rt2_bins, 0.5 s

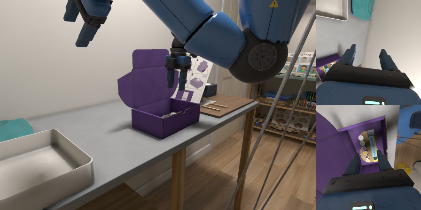R 456 -40 160, 4 2 -100, -100 6 -4, 50. L 486 346 355, 79 0 -62, 62 0 79, 70. Base. Camera -21 600 311, 64 -71 -28, -74 -67 0

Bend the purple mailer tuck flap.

0 151 65 183 192 114 108 121 134 41 122 129 144 127 64 128 128 128
